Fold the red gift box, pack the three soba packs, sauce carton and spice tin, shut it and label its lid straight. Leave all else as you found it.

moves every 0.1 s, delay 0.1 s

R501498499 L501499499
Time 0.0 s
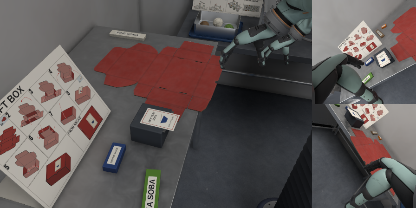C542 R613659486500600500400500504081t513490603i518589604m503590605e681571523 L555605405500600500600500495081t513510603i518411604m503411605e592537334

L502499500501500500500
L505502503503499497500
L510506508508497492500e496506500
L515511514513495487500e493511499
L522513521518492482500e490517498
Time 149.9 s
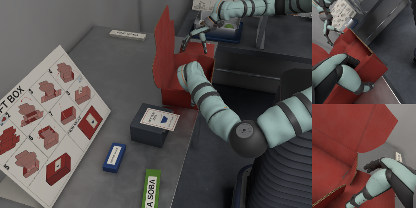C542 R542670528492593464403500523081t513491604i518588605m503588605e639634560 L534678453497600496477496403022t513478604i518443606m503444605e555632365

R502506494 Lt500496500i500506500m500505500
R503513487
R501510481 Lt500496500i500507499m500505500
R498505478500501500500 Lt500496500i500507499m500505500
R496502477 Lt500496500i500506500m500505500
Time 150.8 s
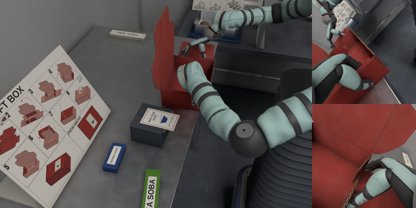C542 R540676513491593464403500524081t512491604i517588604m503588605e633642553 L534678452497600496477496403008t513475605i518453605m503454606e555632365

R496498478 Lt504467485i498521490m501509495
R497498486t502499500 Lt506460476i498525485m501513492
hold
Rt503499500 Li498525485
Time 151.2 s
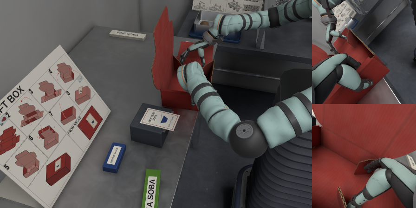C542 R538676505491593464403500524081t512491604i517587605m503588605e630644550 L534678452497600497477496403003t513471604i518456605m503455604e555632365

R502498502i501501499 Lm502512493
R504497512i501500500 Lt506462477i498526484
R507496523i501499500
R508494529i500498500
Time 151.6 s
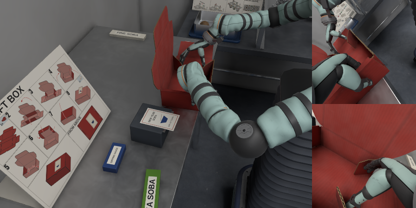C542 R539675509491593464403500524081t514491604i518587604m503588605e633642553 L534678452498600497477496403003t512471604i517456605m501456604e555632365

R508491529i500497501
R507482526t499500500i500501501
R506475520i500502500
R504481511i500502500
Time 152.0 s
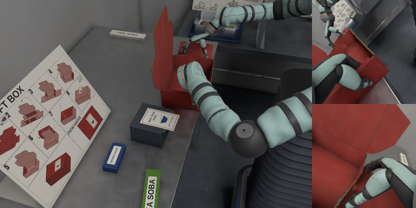C542 R542670521491593464403500524081t514491604i518586605m503588605e638635560 L534678453498600497477496403003t512471604i518456605m501456604e555632365

R502492503
hold
hold
hold
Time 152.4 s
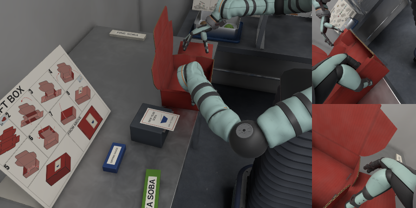C542 R542667523491593464403500524081t513491604i518587605m503588605e638634560 L534678453497600497477496403003t512471604i518456605m501456604e555632365

hold
hold
L500498498
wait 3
R499511497 Lt505462477
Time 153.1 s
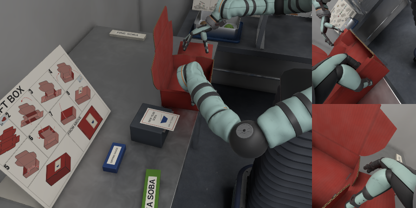C542 R542667523491593464403500524081t513491604i518587605m503588605e638634560 L534678452498600497477496403003t512471604i518456605m501456604e555632365

R496522493500499500500
R494519486
R494511479e490516486
R494505475500500501500i500501500
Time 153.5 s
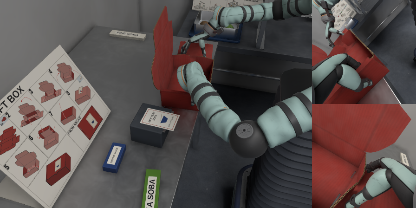C542 R540675518492593463403500523081t513491604i518587605m503588605e635640556 L533678452497600496477496403003t512471604i518456605m501456604e555632365

R494501473i500501500
R493499474
R491499478
R489499484
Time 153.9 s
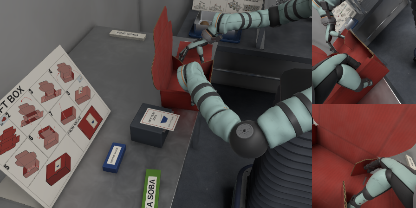C542 R536675507491593463403500523081t512491604i517588605m503588605e630644550 L534678452497600497477496403003t512471604i517456605m501456604e555632364

R489499489
R493498494
Rt502500500
hold
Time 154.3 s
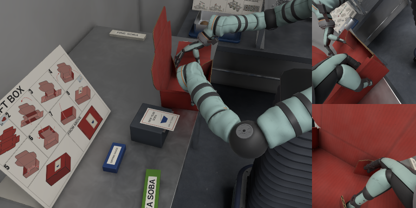C542 R532676504491593463403500523081t512491604i518587605m503588605e626644548 L533678452498600497477496403003t512471604i518456605m501456604e555632365

R503498499t502499500
R509499498
R515499497
R518498496
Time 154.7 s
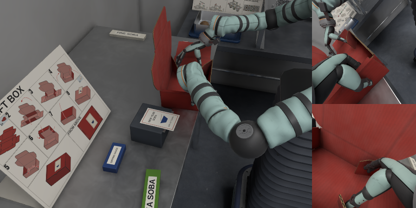C542 R536676504491593463403500523081t514492604i518588605m503588605e628645549 L533678452498600497477496403003t512471604i518456605m501456604e555632364

R517498496
R511499497t500498499
Rt499498499
R501499499
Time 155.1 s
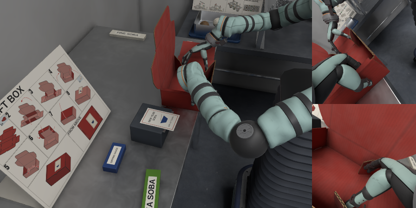C542 R540675503491593463403499523081t514492604i518588605m503588605e632645550 L534678452497600497477496403003t512471604i517456605m501455604e555632365

R500499501
R497498508t499498499
R494497516i500501499 Lt505462477i498526483m503513492
R497496521
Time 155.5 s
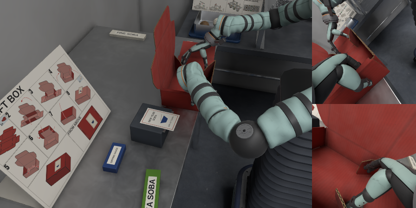C542 R539675506491593463403500523081t513491603i518587605m503588605e632644551 L534678452497600497477496403003t512471604i517456605m502455604e555632365

R501494524
R504491526 Lm501512494
R506486525t500501501
R506479523i500500501
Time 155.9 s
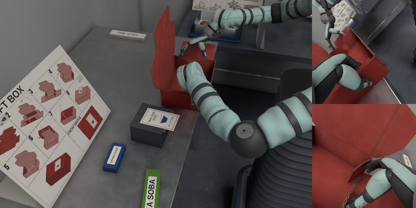C542 R540672517491593463403500523081t512489603i518588604m503588605e635639556 L534678452497600497477496403003t511471604i517456605m501455605e555632365

R505475519 Lm504514492
R504483510
R502493503
hold
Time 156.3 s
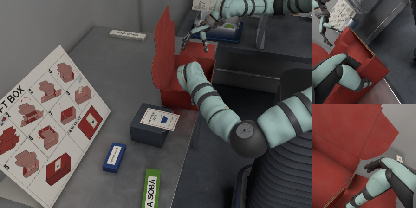C542 R541665523491593463403500523081t512491604i518588605m503588605e637634560 L534678452497600497477496403003t511471604i517456605m502455605e555632365

R500498499 Lm502513492
R501498500500499500500t500502501i500496501m500497500
R505499506502493502500t500508501i500490501m500491500
R509499512503487504500t500512500i500487500m500487500 Lm501512493
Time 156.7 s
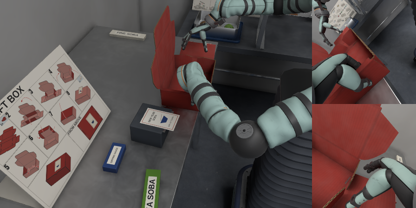C542 R542665524492593464402498518078t512493604i518583606m503585605e638633561 L533678452497600497477496403003t511471604i517456605m503455604e555632365

R511498515503484505500t500511500i500489499m500488500
R512498515504484506500t501508500i500490500m500488500
R511499515504484506500i500494500m500495500 Li498527483m499510494
R511499515503484505500t500503498i500496500m500495500
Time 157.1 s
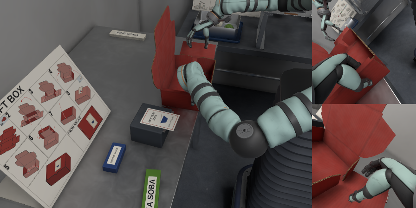C542 R546665531492594467401490494052t513505605i518569605m503570605e644630563 L534678452497600497478496403003t512471604i518456605m505455605e555632364

R510499515503484505500t500497499m500499500
R510499516504484505500t500509500i500492500m500494500 Lm501512493
R511498515504484505500t500503500i500499500m500499500
R511498515504484505500t500508500i500497500m500498500
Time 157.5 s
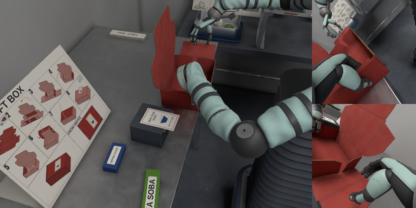C542 R551665538493595470406483469043t513510605i518564605m503567605e648629564 L534678452497600497478496403003t512471604i517456605m506455604e555632365

R511499515504484505500t500501500i500504500m500501500 Lm498510495
R511499514504484505500
R511499514503484506500
R511499514503484506500i500501500 Lm502513493
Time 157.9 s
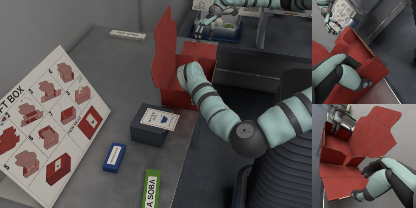C542 R555666545491596473418478447044t513511605i518568605m503567605e649630564 L534678452497600497477496403003t511471604i517456605m501455605e555632365

R511498515504484505500
R510498515504485505500
R511499514504485505500
R511499514504484505500
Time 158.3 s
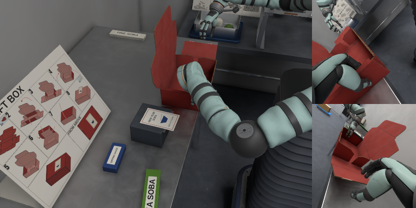C542 R560666552489596476435475428044t513511605i518568605m503567605e648630564 L534678452497600497477496403003t511471604i517456605m503455605e555632365

R511498515504484505500
R510500513504485504500
R506508507501491503500
R502516501497497503500 Lt507462477
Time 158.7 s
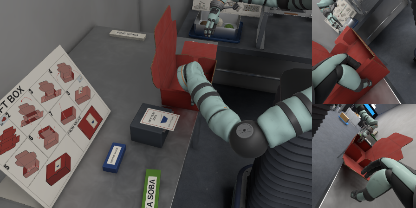C542 R563668558487596477453474416044t513511605i518568605m503567605e645630563 L534678452497600497477496403003t511471604i517456605m503455605e555632365

R501520498495500503500
R501520497495500503500
R501520497495500502500
R500518496496500502500
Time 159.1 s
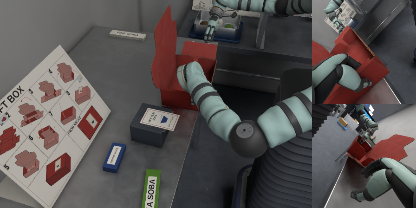C542 R563677557483594469455465418044t513511605i518568605m503567605e643636560 L534678452497600497477496403003t511471604i517456605m503455605e555632365

R497506488498500502500
R495492479499499501500
R495483477
R496478479
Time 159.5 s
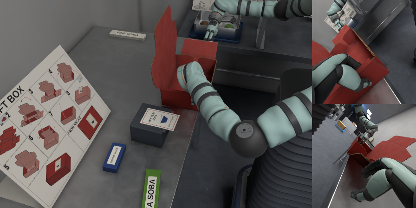C542 R561676550482593466457462418044t513511605i518568605m503567605e643638559 L534678452497600497477496403003t511471604i517456605m503455605e555632365

R496477480
R495477480
R495479479
R495481478
